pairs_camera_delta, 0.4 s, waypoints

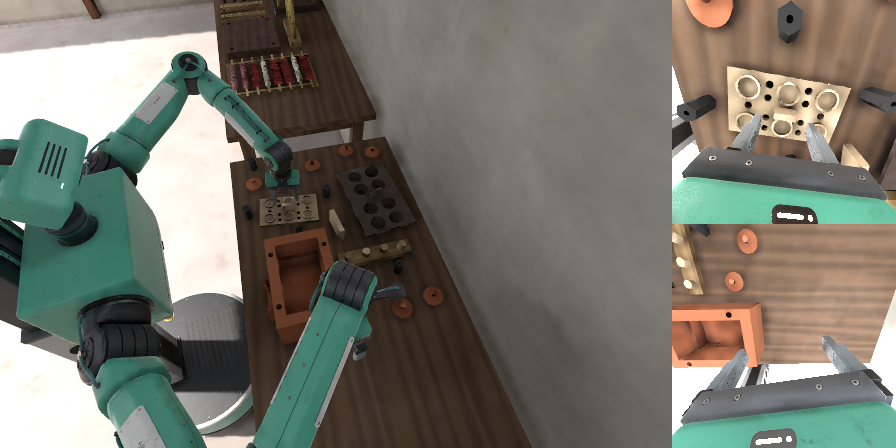R 22 219 731, 0 56 83, 39 76 -52, 110. L -178 -92 1239, 0 56 83, 99 -9 7, 65. Base. Camera 1788, 0 -56 -83

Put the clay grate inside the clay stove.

R: position x=+0 y=+0 z=+0 rotation rx=+0.0 ry=+0.0 rz=+0.0 | L: position x=+1 y=+24 z=+35 rotation rx=-0.3 ry=+0.0 rz=-0.6 | base forward=+0 left=+0 turn_left=+0.0
